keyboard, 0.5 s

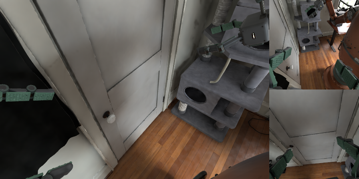R 246 296 500, -67 52 53, 59 -7 81, 138. L -155 235 128, 68 56 48, 43 22 -88, 138. Camera 1456, -5 74 67, 100 7 0

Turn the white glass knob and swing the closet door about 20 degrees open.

R> a81 f92 s9 q4 j7 x3
